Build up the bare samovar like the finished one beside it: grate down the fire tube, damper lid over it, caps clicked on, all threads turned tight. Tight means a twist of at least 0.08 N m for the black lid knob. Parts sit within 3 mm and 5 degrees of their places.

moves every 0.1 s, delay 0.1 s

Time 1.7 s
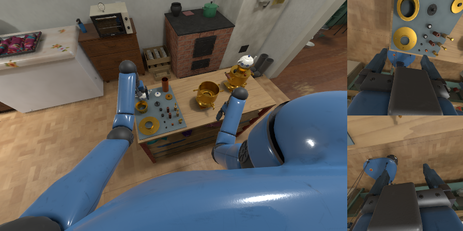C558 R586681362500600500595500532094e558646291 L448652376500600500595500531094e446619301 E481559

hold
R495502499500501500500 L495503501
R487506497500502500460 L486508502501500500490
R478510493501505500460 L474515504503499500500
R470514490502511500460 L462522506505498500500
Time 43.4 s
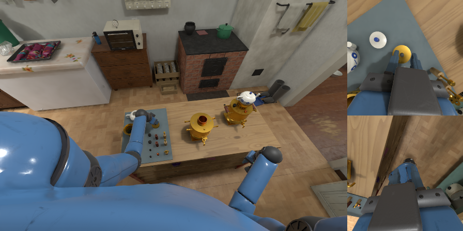C555 R611694299505600506569501428032e557651236 L464716389527590533581498441034e450646291 E514556

L494507497500502502500
L497503499500501501500
hold
hold
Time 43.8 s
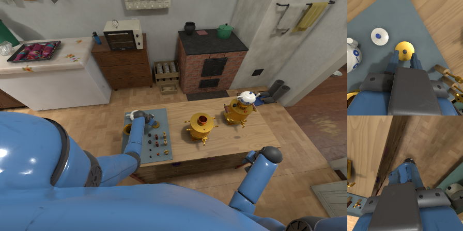C555 R611694299505600506569501428032e557651236 L461718387526591533579500439034e450646290 E514556

hold
L502508503
L504516507
L505518507
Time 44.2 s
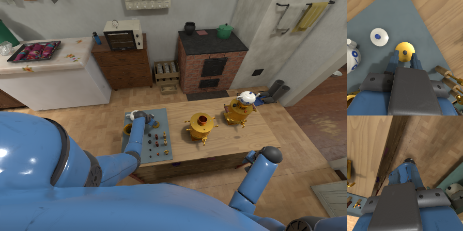C555 R611694300505600506569501428032e557651236 L461721388526591533579500439034e450646291 E514556

L504515506500500500466
L503509503
L501503502
hold
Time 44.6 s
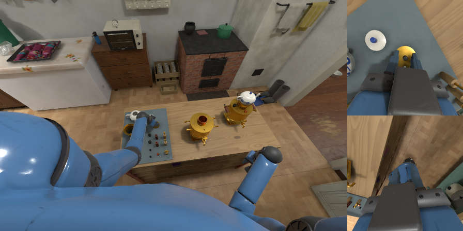C555 R611694299505600506569501428032e557651236 L463726390526591533579500439034e450644296 E514556

hold
hold
hold
hold
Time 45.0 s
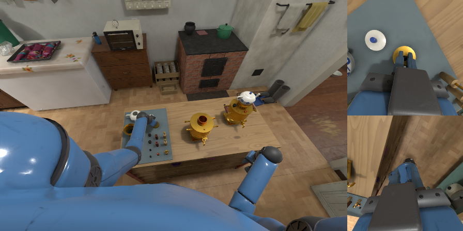C555 R611694299505600506569501428032e557651236 L463726391526591533579500439012e450644297 E514556

L501489500
L503477499501500500500
L515469498503499500500
L528464496505498500500
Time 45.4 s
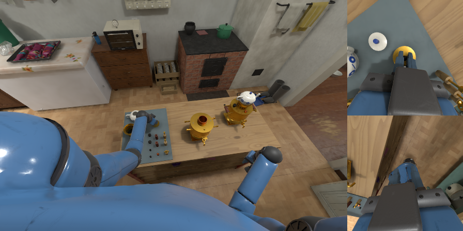C555 R611694299505600506569501428032e557651236 L464720390525590534579501439012e450645294 E514556

L535463494505499500500
L538463493503500499500
L539464493
L539465493499501499500
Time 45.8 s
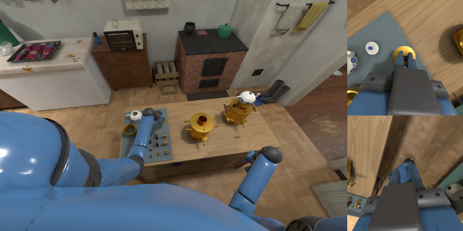C555 R611694299505600506569501428032e557651236 L480703388525588540580504441012e454648286 E514556

L539466492498501500500
L539466491497501500500
L540466490497502500500
L540466490
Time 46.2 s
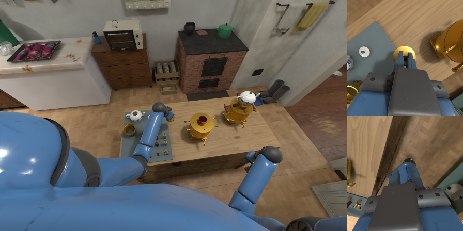C555 R611694299505600506569501428032e557651236 L497688384526589537580502440012e458647286 E514556

L541467490498501500500
L541468490498500500500
L543471490
L546475490499500500500
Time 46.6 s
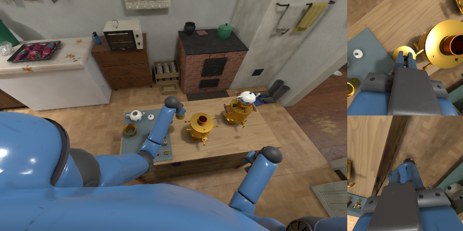C555 R611694299505600506569501428032e557651236 L515674379525590535579501439012e465645290 E514556

L548482490
L550488489
L550493487
L546498486
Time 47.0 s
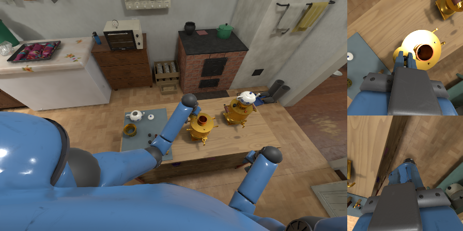C555 R611694299505600506569501428032e557651236 L537667374525591534579501439012e475641294 E514556

L534502488
L522503492
L511503496
L504501498
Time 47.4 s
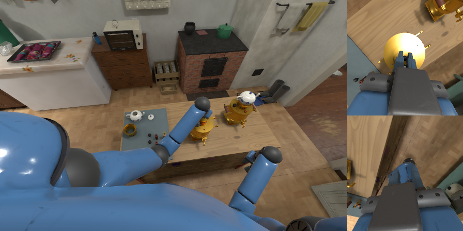C555 R610694299505600506569501428032e556651236 L551668370525591534579501439012e482638295 E514556

hold
L500499500499500500500
hold
hold
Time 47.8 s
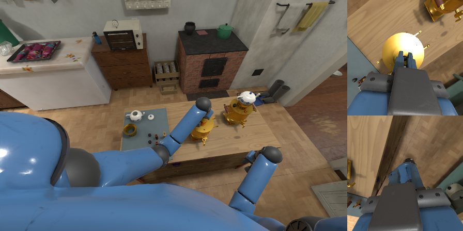C555 R611694299505600506569501428032e557651236 L552668370525591533579500439012e483638295 E514556

hold
hold
L499500499
L499500500
L499500500
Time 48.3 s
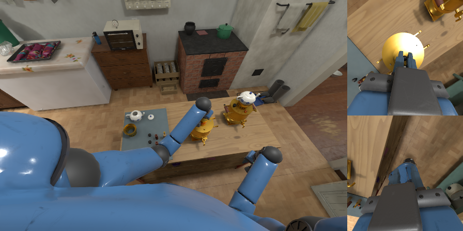C555 R611694299505600506569501428032e557651236 L551668369525591533579500439012e483638295 E514556

hold
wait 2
L500501500
L499503500501499499500
L499505499
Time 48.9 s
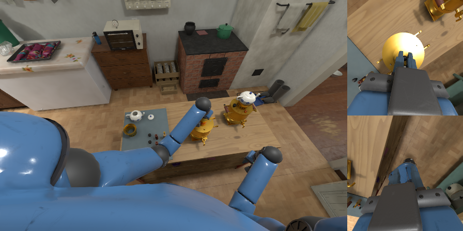C555 R611694299505600506569501428032e557651236 L551669370525591533579500439012e483638295 E514556

L500507499
L500509500
L500509500
hold
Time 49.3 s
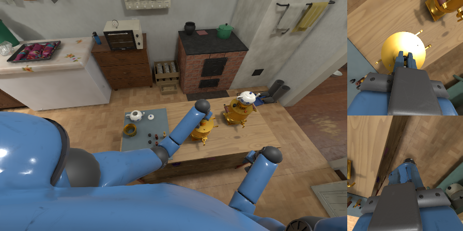C555 R611694299505600506569501428032e557651236 L551672370526590534580500440012e482639294 E514556

hold
hold
L500501499500500500512
hold
hold
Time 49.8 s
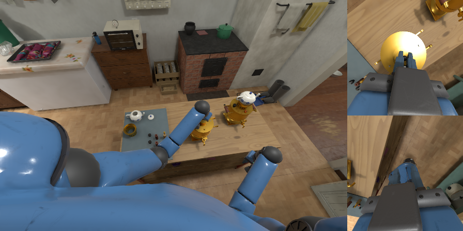C555 R611694299505600506569501428032e557651236 L551673370526590534580500440014e482639294 E514556

L500500500
L498495499
L496488495
L487489488499504501500
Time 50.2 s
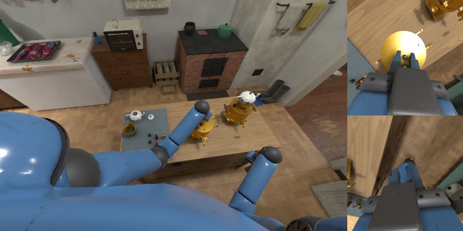C555 R611694299505600506569501428032e557651236 L550672369526590534580500440024e482639293 E514556

L474500480497510502500
L465510474496513503500
L462514472496515502500
L461516472496516502500
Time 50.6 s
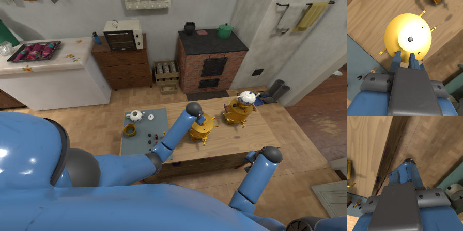C555 R611694299505600506569501428032e557651236 L539673360528593526570500428024e474643288 E514556

L461518473496515501500
L462521476497515500500
L463524478497515499500
L464526480498514497500
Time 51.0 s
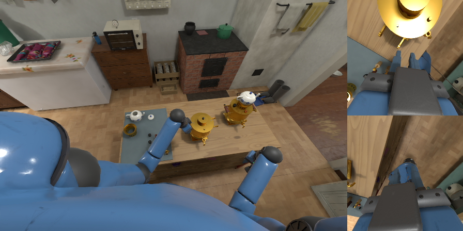C555 R611694299505600506569501428032e557651236 L521681348532594514550496414024e462649277 E514556

L465527482500513496500
L465528482501511496500
L466529482503510495500
L466530482504509495500
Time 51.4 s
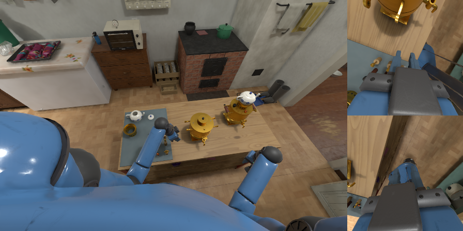C555 R611694299505600506569501428032e557651236 L508692341539592508535493407024e452651265 E514556

L466529482505509496500
L467527482505509496500
L468526481504508497500
L473523483503506498500
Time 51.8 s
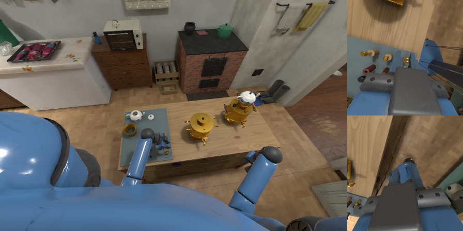C555 R611694299505600506569501428032e557651236 L491706332548588508520498402024e449650251 E514556

L482517486502505499500
L490510492501503500500
L495504496
L499501499
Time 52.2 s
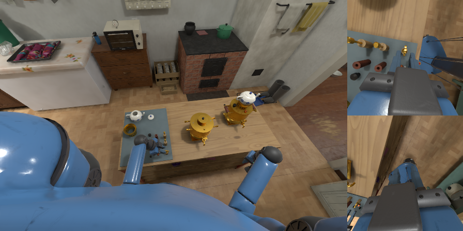C555 R611694299505600506569501428032e557651236 L484712327550586507514500401024e450649244 E514556

L500500500500500500500
hold
hold
L503505501
L506510502500499500500
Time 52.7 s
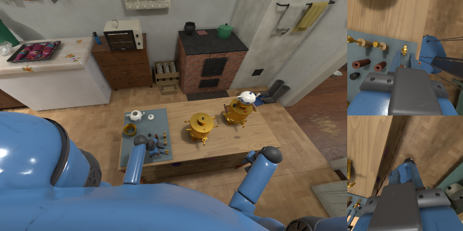C555 R611694299505600506569501428032e557651236 L484713327550586507514500401024e450649244 E514556

L508513502499498500500
L508514501499498500500
L507513501
L506510501
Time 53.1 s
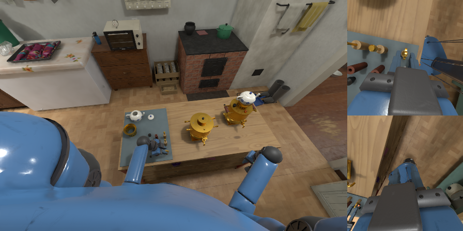C555 R611694299505600506569501428032e557651236 L486717328550587507515500401024e449649246 E514556

hold
hold
L500500500
L500500500500500500476
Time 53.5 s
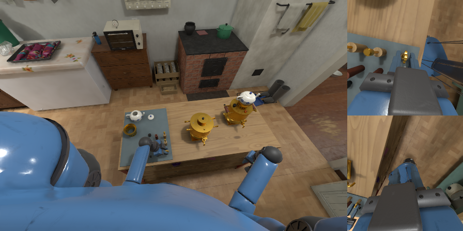C555 R611694299505600506569501428032e557651236 L488721328550587508516500401024e449650247 E514556

L500500500
L500501500
hold
hold
hold
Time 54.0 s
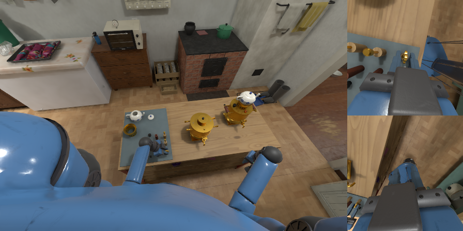C555 R611694299505600506569501428032e557651236 L488721328550587507516500401024e449650247 E514556

hold
hold
hold
hold
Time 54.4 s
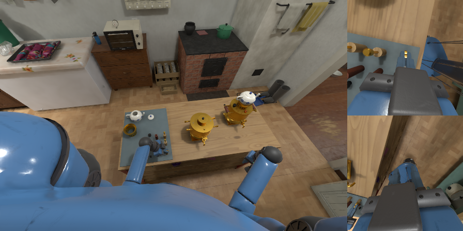C555 R611694299505600506569501428032e557651236 L488721328550587508516500401005e449650247 E514556

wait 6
L500485500
L502472500
L509473502500502501500
L519480504500504501500
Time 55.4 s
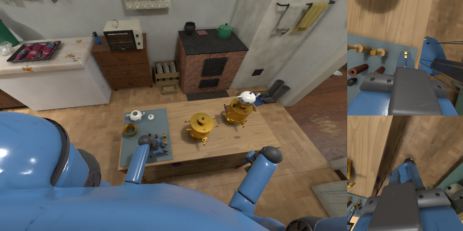C555 R611694299505600506569501428032e557651236 L489714328549587507516500401005e449649246 E514556

L531482507500506500500
L541481509500507500500
L545481509500506501500
L545482508500505501500
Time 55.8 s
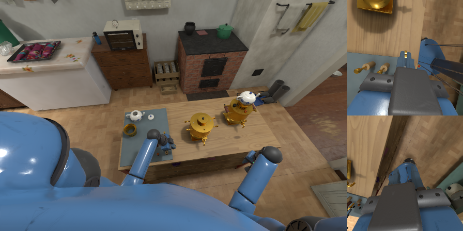C555 R611694299505600506569501428032e557651236 L504705331548588503507500400005e448650253 E514556

L545482507500504500500
L546481506
L545481505
L545481505
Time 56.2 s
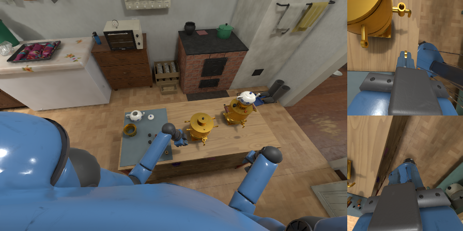C555 R611694299505600506569501428032e557651236 L524698334548588501502500400005e453651265 E514556

L545482506500499499500
L546482508500497499500
L544485511500495498500
L540490513500495498500
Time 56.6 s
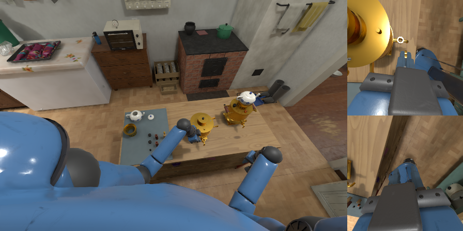C555 R611694299505600506569501428032e557651236 L542691337548588502505500400005e462649275 E514556

L527500511500496499500
L512508508500497499500
L503508505500498499500
L500503502
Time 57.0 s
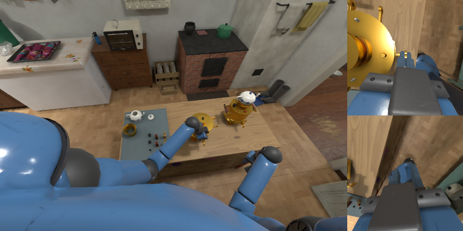C555 R610694299505600506569501428032e556651236 L554691341550587505511499401005e470647281 E514556

hold
hold
hold
hold
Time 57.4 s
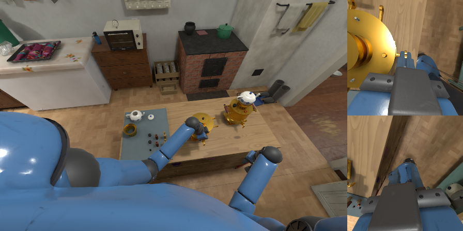C555 R611694299505600506569501428032e557651236 L555691342550587505511499401005e470646281 E514556

hold
hold
L499501501500499500500
L499503502
L500505501500499500500
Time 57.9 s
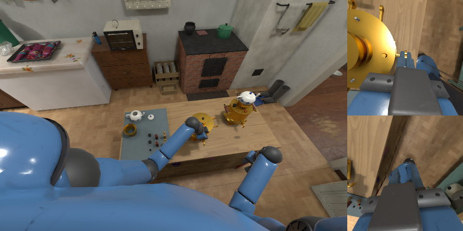C555 R611694299505600506569501428032e557651236 L555692342550587505512499401005e470646281 E514556

L500506500
L500508500
L500509500
L500508500
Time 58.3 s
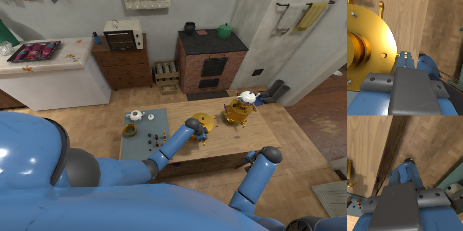C555 R611694299505600506569501428032e557651236 L554695342549587506513499401005e470646281 E514556

L499508499
L499508499
L500506500
L500503500
